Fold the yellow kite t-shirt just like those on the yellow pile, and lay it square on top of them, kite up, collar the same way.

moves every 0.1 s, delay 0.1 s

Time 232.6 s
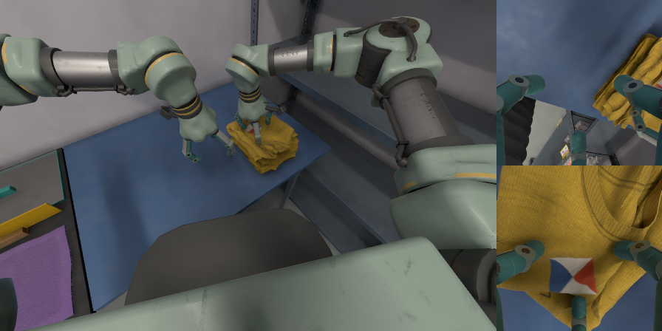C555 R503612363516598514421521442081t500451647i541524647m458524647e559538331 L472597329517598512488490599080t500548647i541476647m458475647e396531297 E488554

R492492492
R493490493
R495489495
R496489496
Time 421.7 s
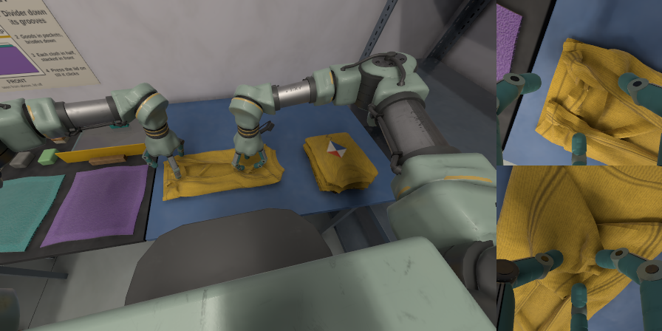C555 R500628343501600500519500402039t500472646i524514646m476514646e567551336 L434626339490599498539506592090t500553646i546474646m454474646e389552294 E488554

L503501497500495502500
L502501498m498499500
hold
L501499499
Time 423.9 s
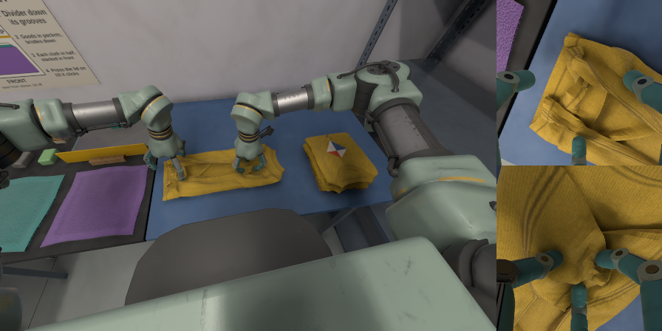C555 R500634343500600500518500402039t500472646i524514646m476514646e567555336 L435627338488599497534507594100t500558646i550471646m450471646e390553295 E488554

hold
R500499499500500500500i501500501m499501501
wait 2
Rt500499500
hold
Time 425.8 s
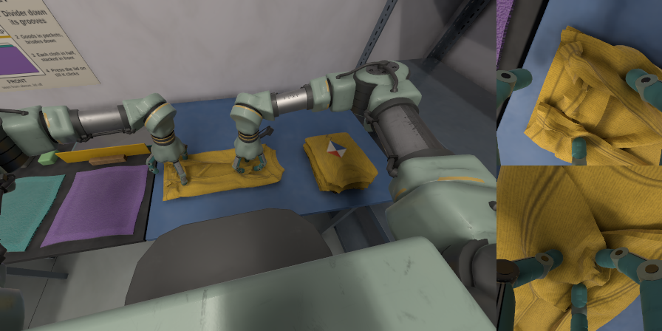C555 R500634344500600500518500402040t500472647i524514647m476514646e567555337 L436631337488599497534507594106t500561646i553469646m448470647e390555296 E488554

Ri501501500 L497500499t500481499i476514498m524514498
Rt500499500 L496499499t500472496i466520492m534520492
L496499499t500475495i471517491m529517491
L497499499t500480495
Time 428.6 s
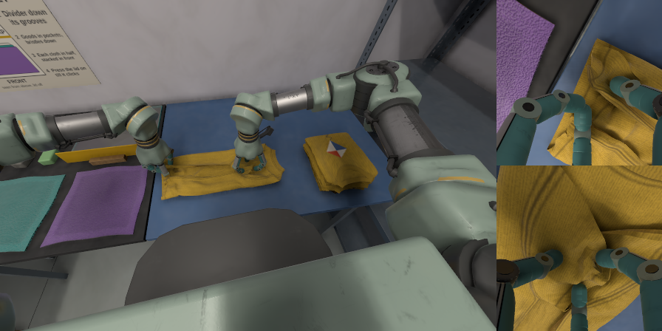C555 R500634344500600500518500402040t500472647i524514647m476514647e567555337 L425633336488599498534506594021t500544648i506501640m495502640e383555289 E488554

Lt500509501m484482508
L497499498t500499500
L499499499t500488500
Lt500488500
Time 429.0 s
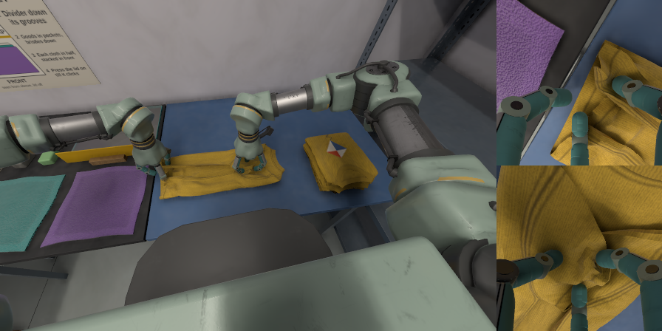C555 R500634344500600500518500402040t500472647i524514647m476514647e567555337 L422633335488599498534506594041t500545647i517490646m482490646e382555288 E488554

R501499499 L501498499t500488500
Ri501500500 L501498499t500488500
Lt500491497i488507495m513507494
Lt500484493i475515487m526515486
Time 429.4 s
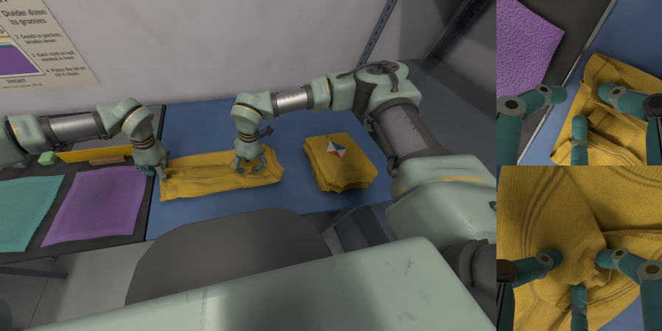C555 R500634344500600500518500402040t500472647i524514646m476514647e567555336 L422633335488599498534506594034t500529647i520488646m479489647e382555288 E488554

Lt500483492i473515485m527515484
Lt500503503i512493505m488493505
hold
Lt500510505i516488506m484488507
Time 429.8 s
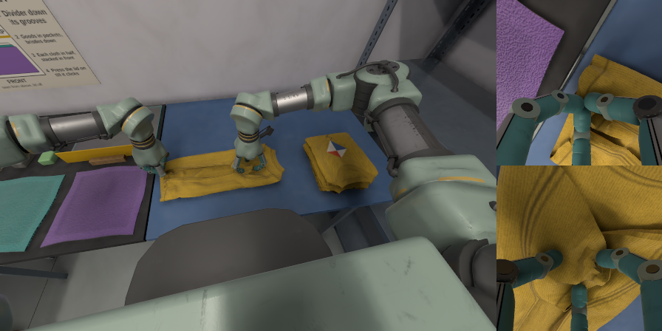C555 R500634344500600500518500402041t500472647i524514646m476514647e567555336 L422633335488599498534506594003t500515642i507499641m493499640e382555288 E488554

Lt500503502i507495503m493495503
Rm500500499 Li502499501
hold
Ri500499500
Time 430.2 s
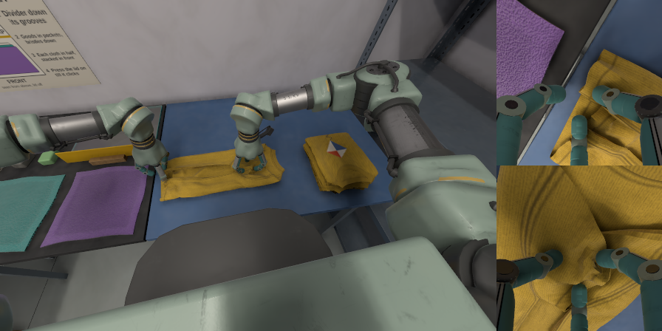C555 R500634344500600500518500402040t500472647i524514646m476514646e567555336 L422633335488599498534506594033t500524647i521488647m479488647e382555288 E488554

L501498499t500506500i505497500m495497500
Rm500500501 L501494499t500509500i508495500m492496500
L501491499
Ri500500501 L501488500
L501487500
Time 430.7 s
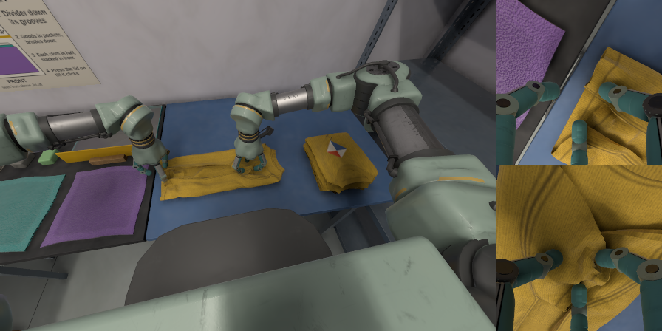C555 R500634344500600500518500402040t500472647i524514646m476514647e567555336 L422631335488599498534506594048t500532647i528484647m472484647e382554288 E488554

L502486500
Ri500501500 L502487501500501500500
R502500500 L502491502500504499500
R503500500 L501495503500507499500t500499500i499501500m501500500
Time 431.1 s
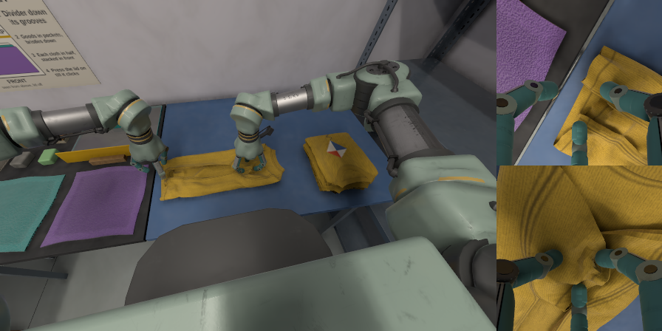C555 R500634344500600500518500402040t500472647i524514647m476514647e567555337 L422628336488599498534506594050t500533647i529483647m471484647e382552288 E488554

R505500500 L501497504500510498500
R507500500 L501497506500511498500i498501500m502500500
R508500500i501500500 L502497507500513498500
R508499501 L502497508500514498500t500498500m501501500
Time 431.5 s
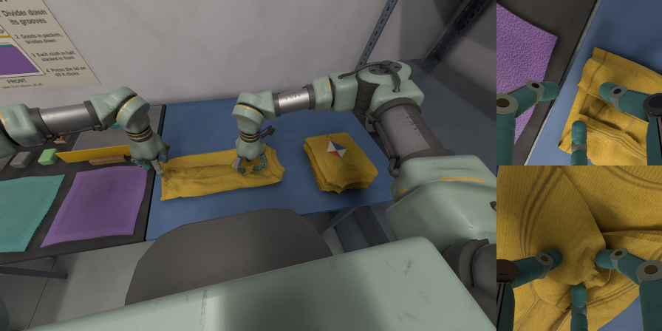C555 R501634344500600500518500402040t500472647i524514647m476514647e568555336 L423627337490599499544506590048t500532647i528484647m472484647e382551288 E488554

R507499501 L502497508500516497500
R507499501 L502497508499516497500i499501500m501501500
R506500500i501500500 L502498509499517497500
R505500500 L502498509499517497500t500499500i498501500m502501500
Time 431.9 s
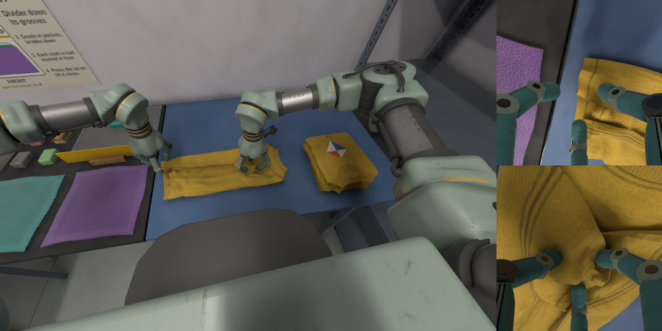C555 R503634344500600500518500402040t500472647i524514647m476514647e570555336 L423626340493600500559504581045t500530647i527485647m473485647e382551289 E488554

L502498509500517497500
R502498499 L501497509500517497500t500498500
R501493499 L502497508500516497500
R501488499i501500500 L501497508500515498500t500498500i498501500m501501500
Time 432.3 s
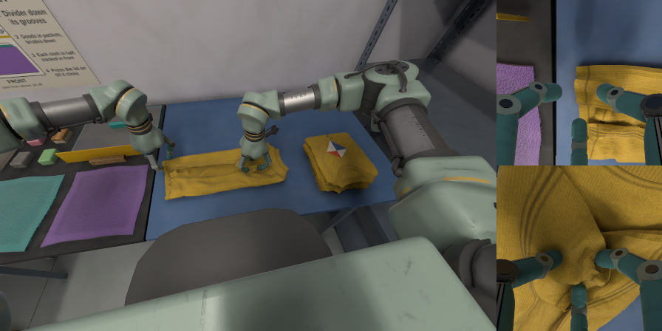C555 R504634344500600500518500402040t500472647i524514646m476514647e571555336 L424626343496600500572503570042t500529647i525485647m475486647e383550289 E488554

R500484499 L502498507500514498500
R500482499 L502498507500513498500t500499500m502501500
R500482498 L502498506500512498500
R500485498 L501498504500509498500
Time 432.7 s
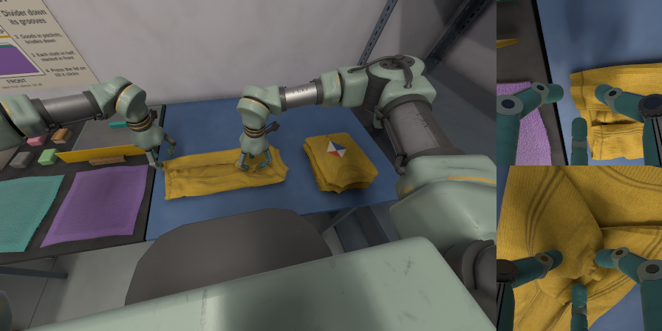C555 R504629344500600500518500402041t500472647i525514646m476514647e571552336 L424626346499600500583501556038t500527647i523486647m476487647e384550290 E488554

L500498502500506499500
R500494499
Ri499500500
hold
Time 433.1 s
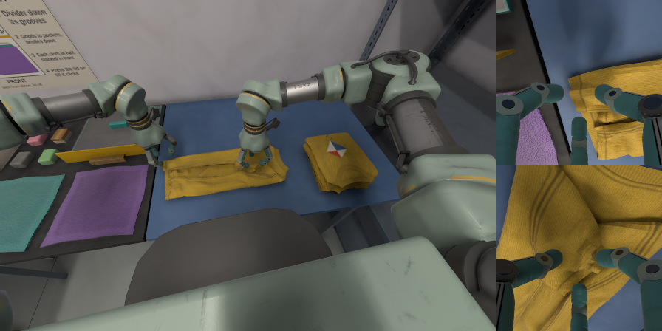C555 R504626344500600500518500402041t500472647i525514646m476514647e572550336 L424626347500600500587500550038t500527647i523487647m477487647e385550291 E488554

hold
R496497496500502500500 L501499499500501500500t500499500i499500500
R492496493501505500500 L501499499500502500500
R487495490501507500500 L500499499500503499500
R484494489501509500500 L500500499500503499500
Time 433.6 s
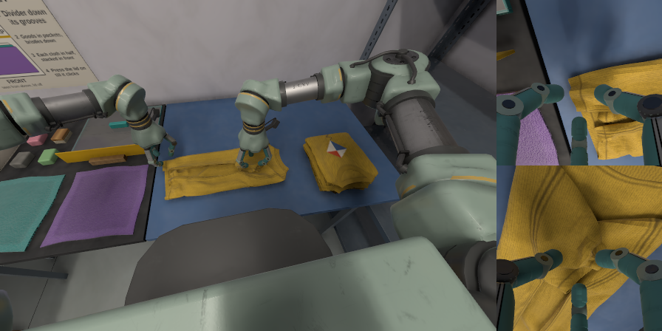C555 R503626344500600500516500401040t500472647i524514646m476514647e571550336 L424626347500600500587500549037t500526647i523487647m477487647e385550291 E488554

R481493487501510500500 L499500499500504499500
R479493486501511500500 L500500499500505499500
R478492485501511500500 L500500499500505499500
R477492485501512500500t500501500 L500500499500505499500
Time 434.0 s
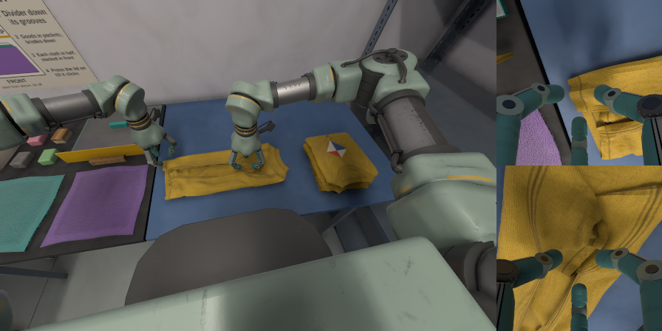C555 R498624340501600501505501400040t500472647i524514646m476514647e566550337 L424626347501600500589499545037t500526647i523487647m477487647e385550291 E488554

R476492484501513500500 L500500499500505500500
R475492483501514500500 L500499499500506500500
R473493483501514500500 L500499499500506499500
R472493483501514500500 L500499499500506499500
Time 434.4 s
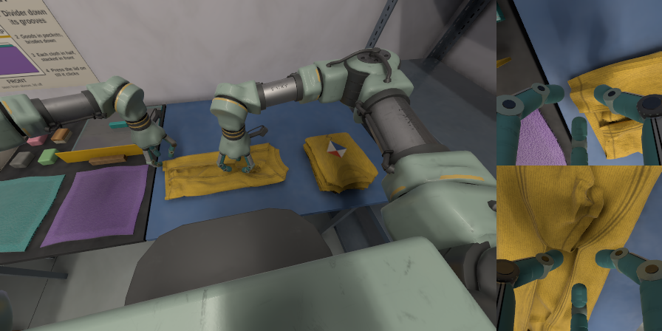C555 R491622336501600502493502400040t500472647i524514646m476514647e558550337 L424627347502600500591498541037t500526647i523487647m477487647e384550291 E488554

R471494483501515500500 L500500499500506499500
R471494483501515500500 L500500499500507499500
R470495483501516500500 L500500499501507499500
R469496484501516500500 L500500499501507499500
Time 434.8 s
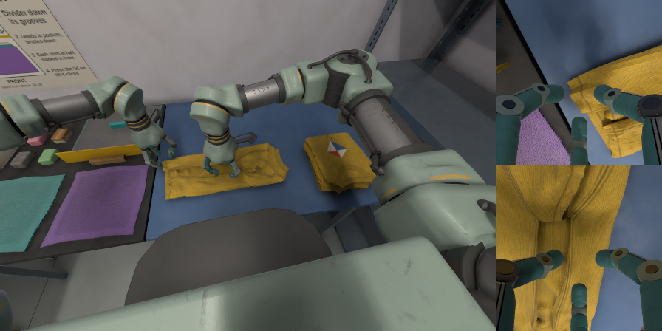C555 R482620331502600503478504403040t500473647i524514646m476514647e548551338 L424627347503600500594498535037t500526647i523487647m477487647e384550290 E488554

R468498484501516500500 L500500499500507499500
R468499485501516500500m501500500 L500500499500507499500
R468501485501516500500 L500500500500507499500
R468502486501516500500 L501500500500507499500
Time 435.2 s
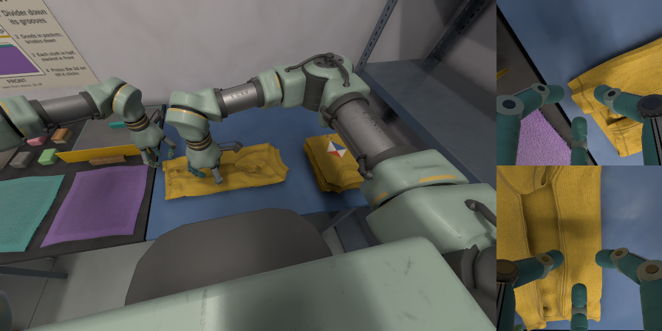C555 R470620325503600504459505409040t500473647i524514646m476514647e537552336 L423627347504600500596496526037t500526647i523487647m477487647e384551290 E488554

R468504487501516500500 L500500499500507499500
R468504488501516500500 L501500499500506499500
R469506489501515500500 L500500499500506499500
R469506490501515500500 L500500499500506499500
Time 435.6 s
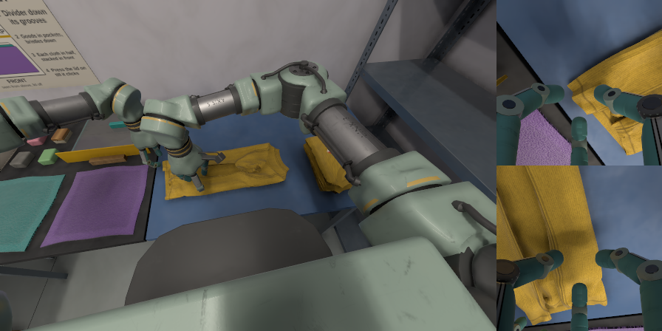C555 R460621321504600504443506418039t500473647i524514646m476514647e526554333 L423628348505600499598495519037t500526647i523487647m477487647e384551290 E488554

R470507491502514500500 L500500499500506499500
R470507491502514500500 L501500499501506499500
R472507491502514500500 L501500500501506499500
R473507492501514501500t500501500m501499500 L501500500500506499500
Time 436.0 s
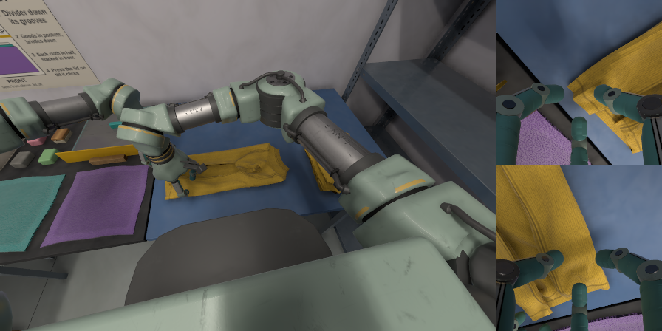C555 R450624319505600505431507428039t500473647i524514646m476514647e515557329 L423628348507600499599494512037t500526647i523487647m477487647e384551290 E488554

R474507493501513501500i499499500m500499500 L501500499500506499500
R476507493501512501500 L501500499500505499500
R478507493501511500500 L501499499500505499500
R479506494501510500500 L500499499500504499500
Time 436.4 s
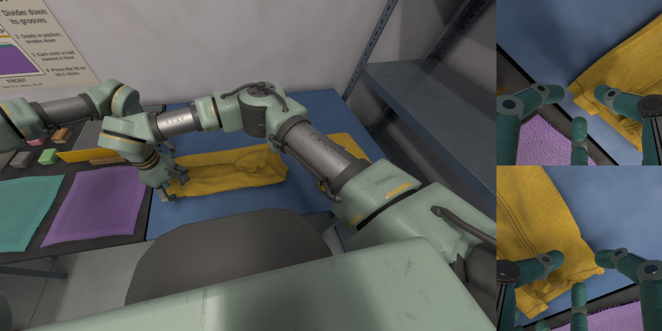C555 R441626317506600505421508439038t500474647i523513646m477513647e507560325 L423629348508600499600492506037t500526647i523487647m477487647e384551290 E488554

R481505495501509500500 L500499499500504500500
R484504495501508500500 L500499499500503500500
R490503496
R495501498
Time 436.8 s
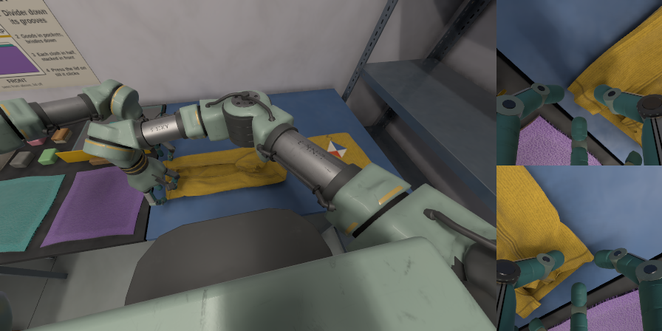C555 R434629315507600506415509448037t500474647i523513646m477513647e500562320 L423629348508600498600492501037t500526647i523487647m477487647e384552290 E488554

L501499499500501500500
hold
hold
hold
